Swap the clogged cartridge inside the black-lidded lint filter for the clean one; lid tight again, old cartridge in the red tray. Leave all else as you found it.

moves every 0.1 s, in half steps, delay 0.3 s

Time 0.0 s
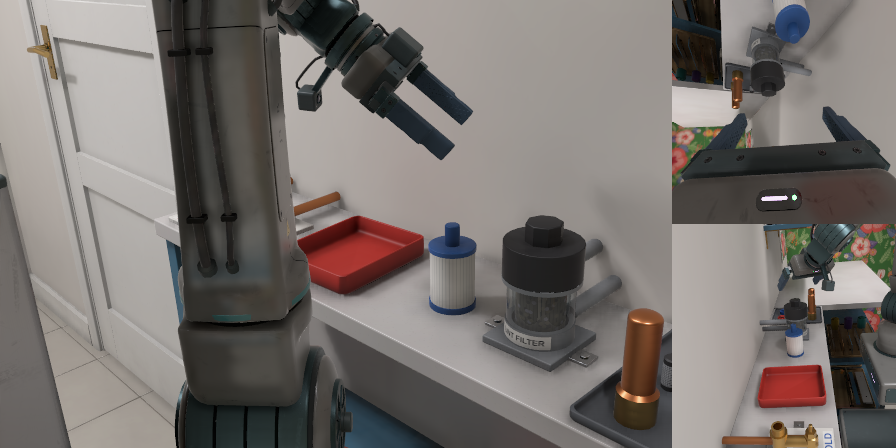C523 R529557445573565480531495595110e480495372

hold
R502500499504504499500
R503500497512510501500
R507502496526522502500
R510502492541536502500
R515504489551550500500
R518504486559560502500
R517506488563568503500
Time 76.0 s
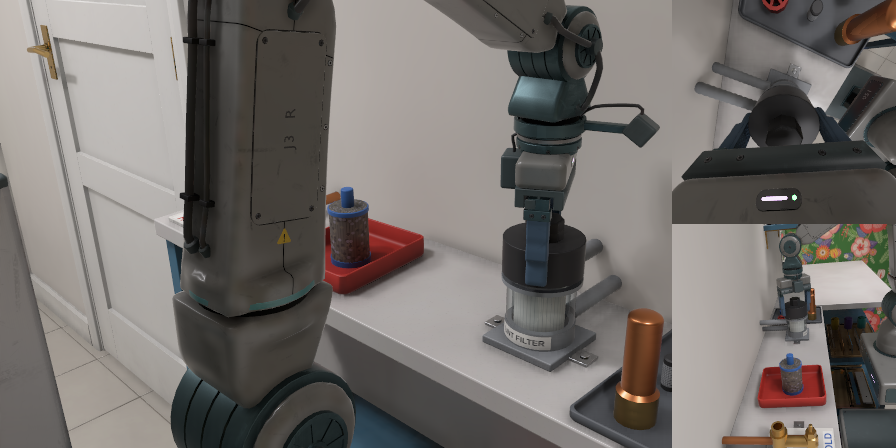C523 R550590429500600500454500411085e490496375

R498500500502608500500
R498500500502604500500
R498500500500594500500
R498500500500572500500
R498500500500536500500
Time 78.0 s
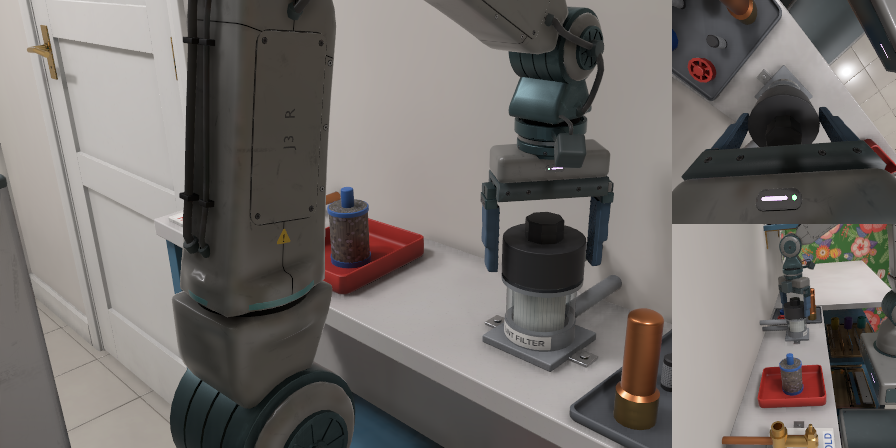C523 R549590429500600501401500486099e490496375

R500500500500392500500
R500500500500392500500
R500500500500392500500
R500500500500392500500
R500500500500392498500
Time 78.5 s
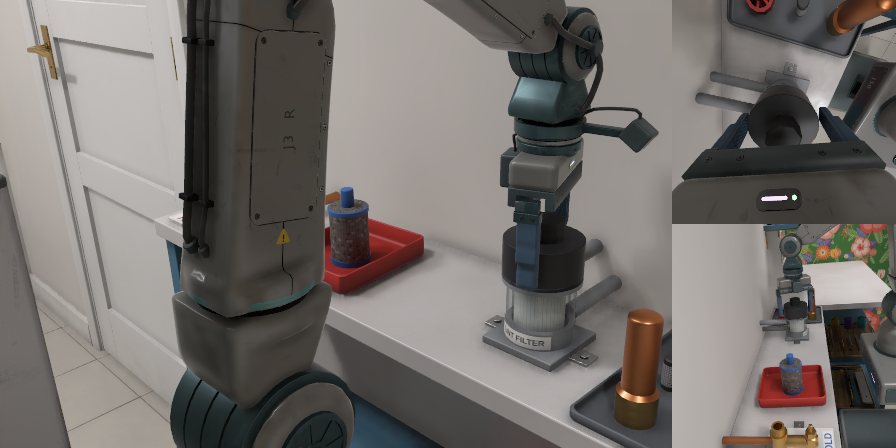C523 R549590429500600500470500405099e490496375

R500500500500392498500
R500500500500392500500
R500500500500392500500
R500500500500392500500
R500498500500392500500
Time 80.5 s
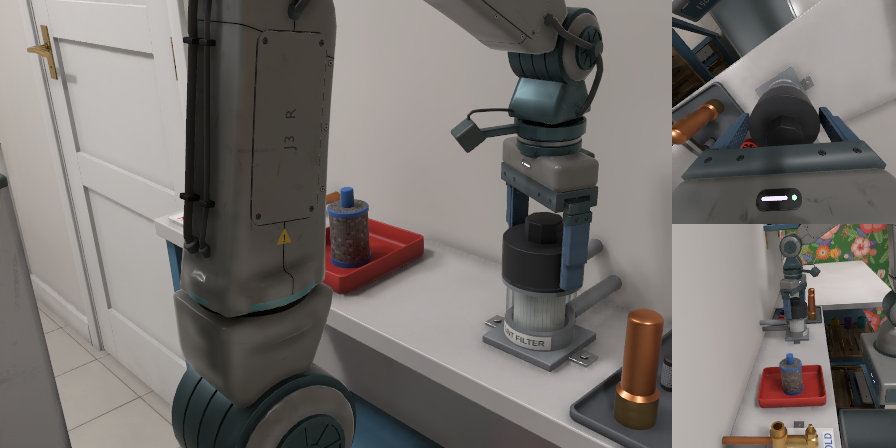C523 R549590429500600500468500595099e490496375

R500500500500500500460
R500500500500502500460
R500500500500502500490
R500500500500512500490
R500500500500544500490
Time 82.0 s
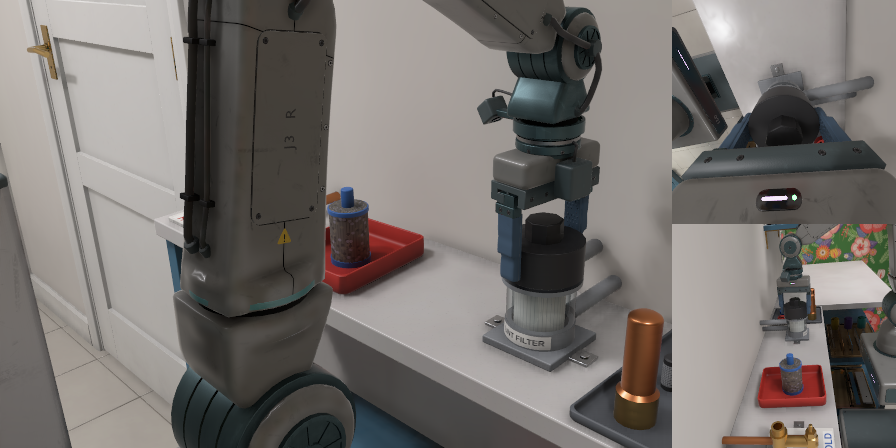C523 R549590430500600500588500548085e490496375

R499500498501608502500
R499500498502608500500
R499500498502608500500
R499500498502608500500
R499500498502608500500
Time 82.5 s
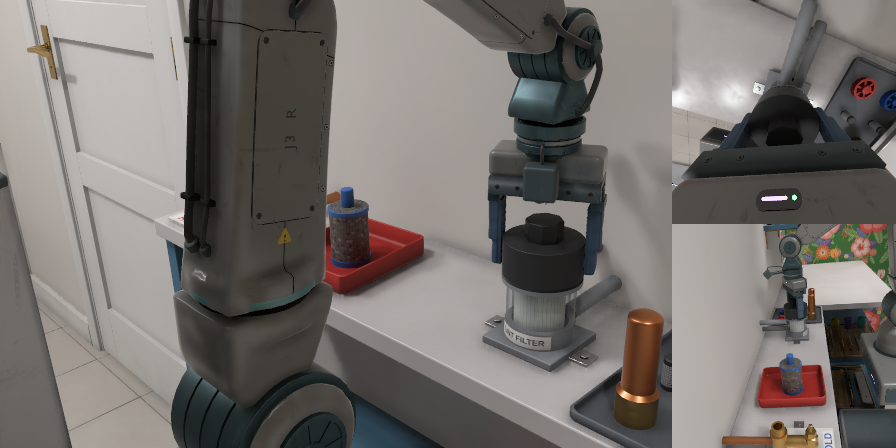C523 R550590430500600500581500442085e490496375

R498500500502608500500
R498500500502608500500
R498500500502608500500
R498500500502608500500
R498500500502608500500
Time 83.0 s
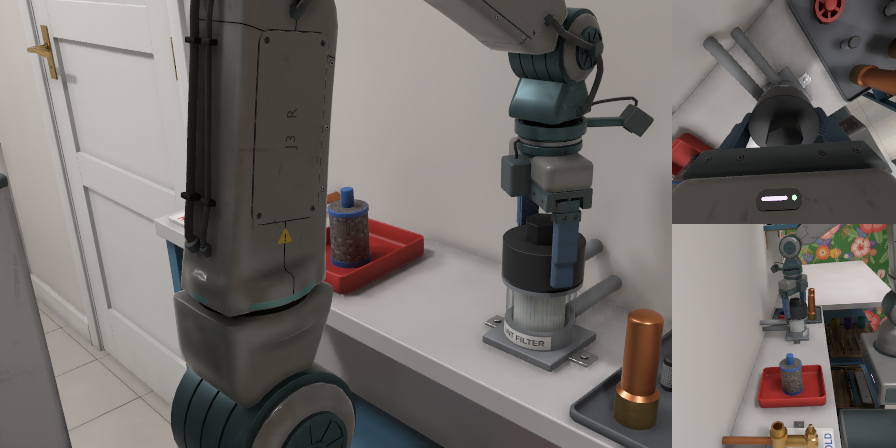C523 R550590429500600500493500400085e490496375

R498500500502608500500
R498500500502608500500
R498500500500608500500
R498500500500608500500
R498500500500604500500
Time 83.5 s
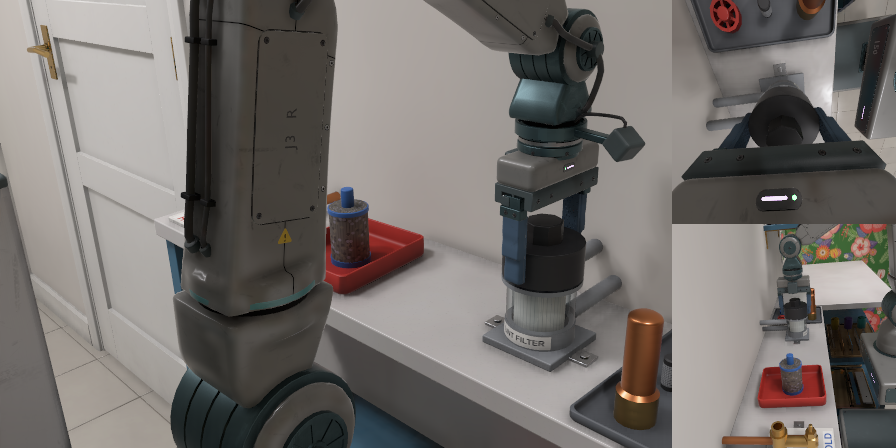C523 R550591429500600500412500453085e490496375

R500500500500594500500
R500500500500572500500
R500500500500538500500
hold
hold
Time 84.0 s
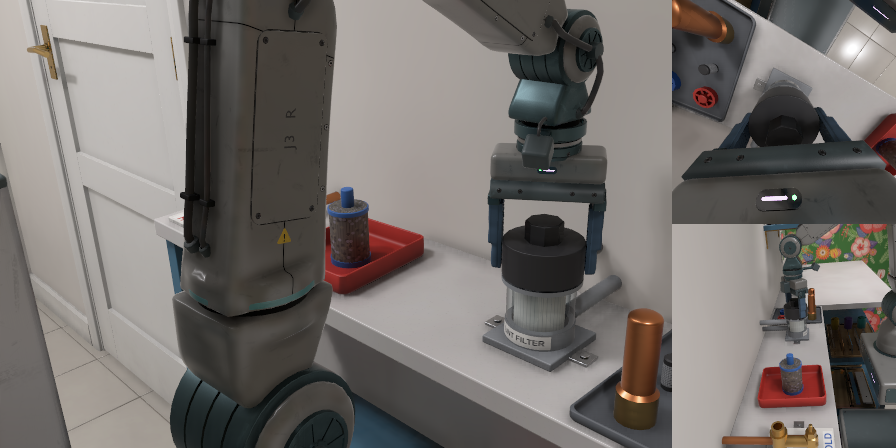C523 R549591429500600500408500539085e490496375

R500500500500500500514
hold
hold
hold
R500500500500498500500
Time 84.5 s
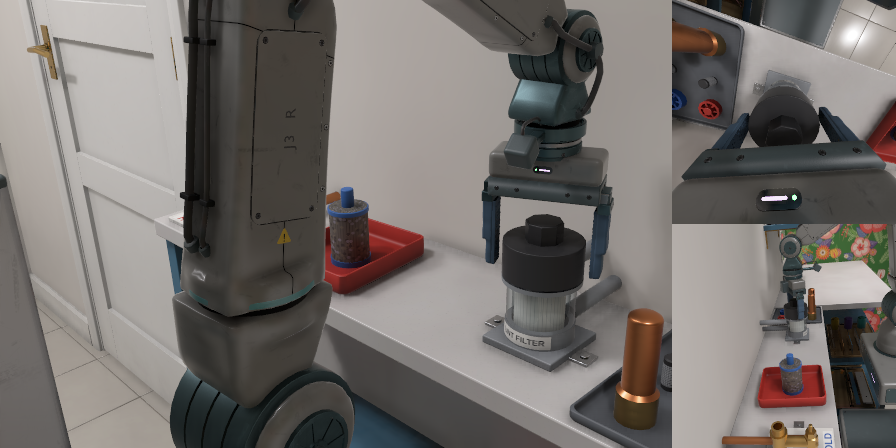C523 R549591429500600500410500544099e490496375

R500500500500474500500
R500500500500442500500
R500500500500418500500
R500500500500404500500
R500500500500398500500
R500500500502396500500
R500500500502396500500
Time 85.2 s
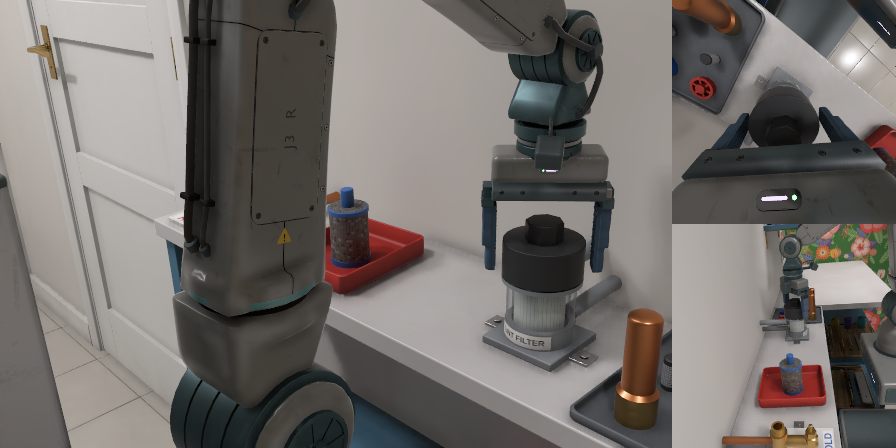C523 R549591429500600500400500507099e490496375

R500500500500398500500
R500500500500398498500
R500500500500396498500
R500498500500396500500
R500500500500398500500
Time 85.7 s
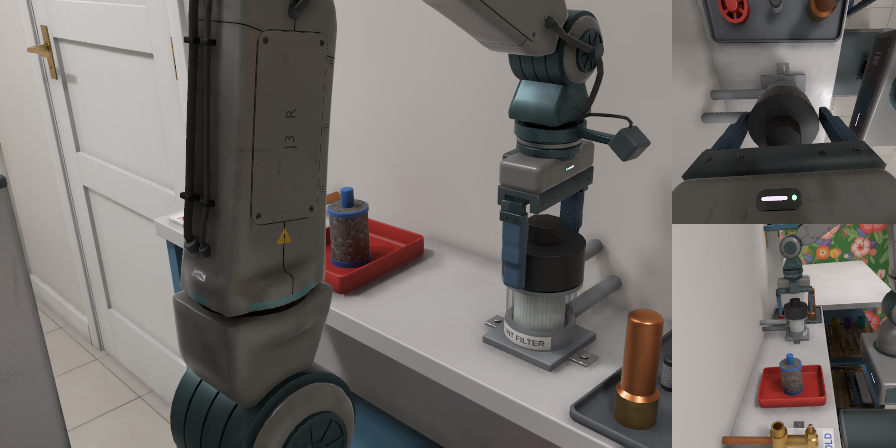C523 R549591429500600500438500422099e490496375

R500500500500398500500
R500500498500396500500
R500500500500396500500
R500500500500396500500
R500500500500398498500
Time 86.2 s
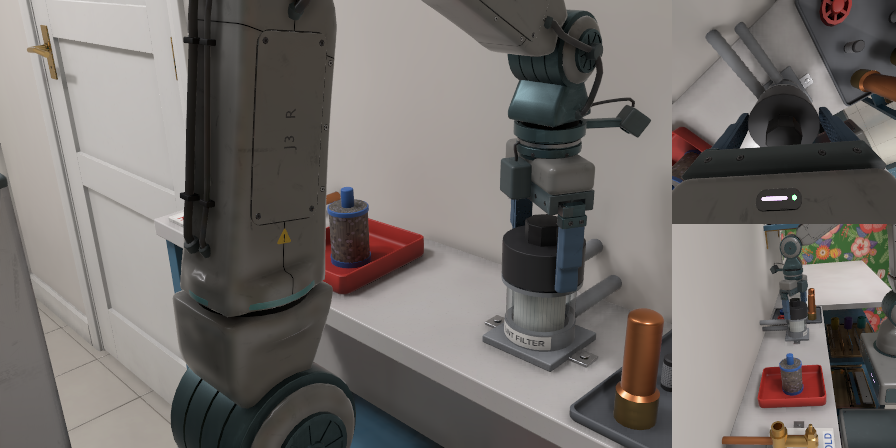C523 R549591429500600501539501408099e490496375

R500500500500398498500
R500500500500396500500
R500500500500396500500
R500500500500398500500
R500498500500398498500
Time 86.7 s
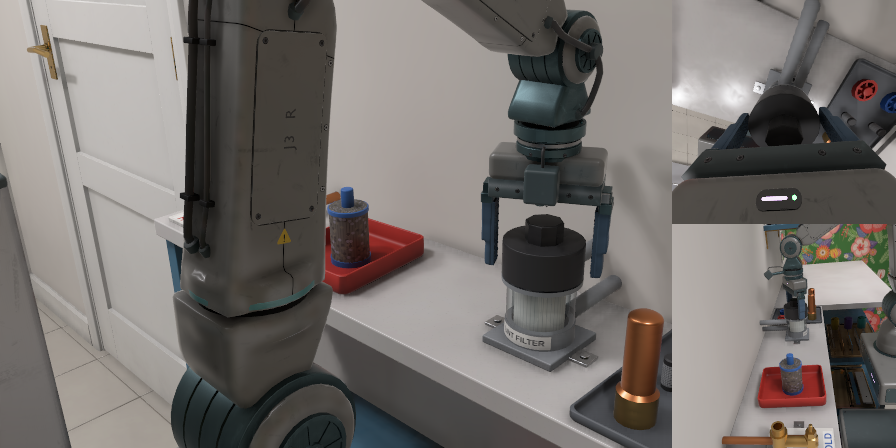C523 R549591429500600501598500480099e490496375

R500500500500396498500
R500500498500396500500
R500500500500406500500
R500500500500418500500
R500500500500448500500
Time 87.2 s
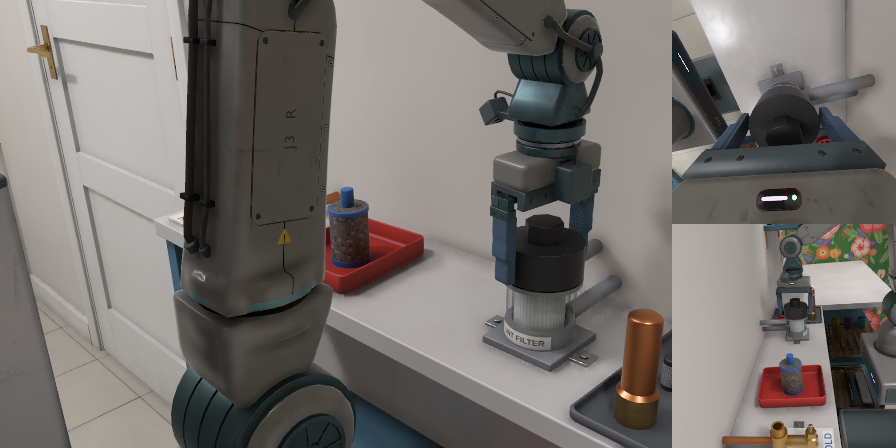C523 R549591429500600501578500563099e490496375

R500500500500480500500
hold
R500500500500500500460
R500500500500500500460
R500500500500500500460
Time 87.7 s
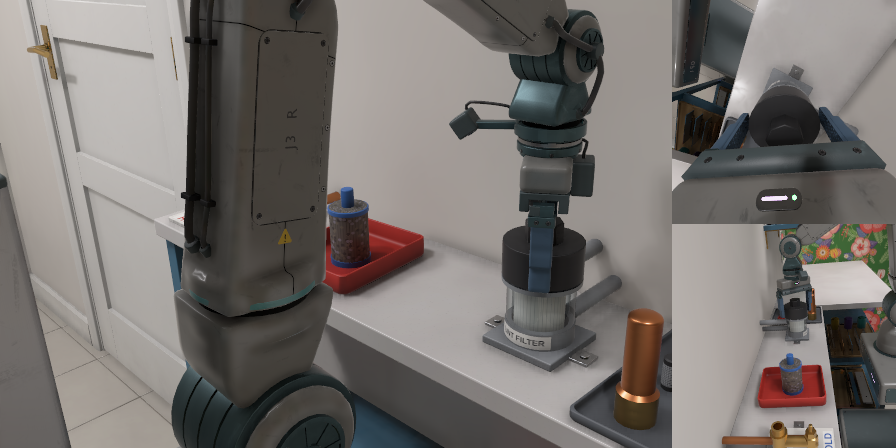C523 R549591429499600500529500596099e490496375

R500500498500500500490
R500500498500504500490
R500500498500526500490
R500500498500556500500
R500500498500582500500
R500500498500596500500
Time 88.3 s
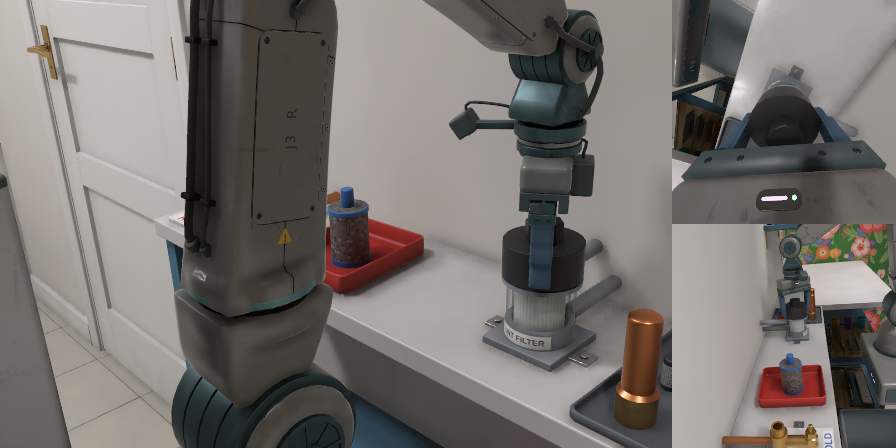C523 R549591429500600500532500595085e490496375

R500500498500602500500
R500500498500604500500
R500500498500604500500
R499500498500604500500
R499500498500604502500
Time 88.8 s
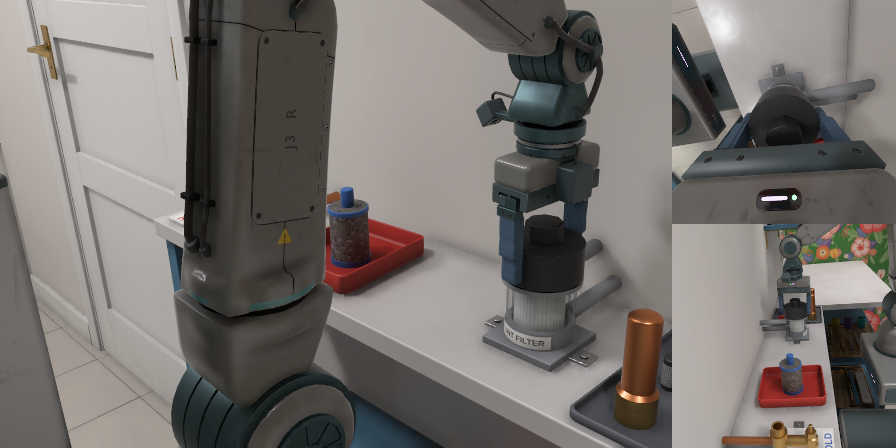C523 R549591430500600501591500542085e490496375

R499500498500604502500
R499500498500604502500
R499500498500604502500
R499500498500602502500
R499500498500602502500
